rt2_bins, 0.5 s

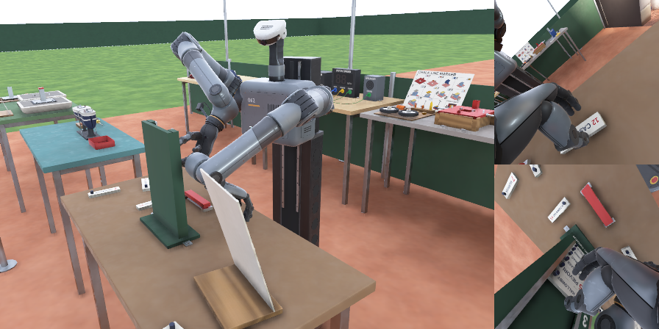R 579 -5 244, 99 -8 -7, -8 -6 -100, 43, tips 16 17 124, 26 77 124, 6 77 124, -13 40 65. L 545 193 52, -1 -1 -100, 95 -30 -1, 44, tips 16 -16 124, 26 -77 125, 6 -77 125, -13 -40 67. Base. Camera 1345 895 612, -73 -60 -34, -63 78 -3

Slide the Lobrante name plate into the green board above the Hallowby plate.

0 97 101 139 113 167 187 140 128 128 128 128 128 128 128 128 128 128 128 128 128 128 128 128 128 128 138 128 128 128 128 128 128 128 128 128 128 128 128 128 128 128
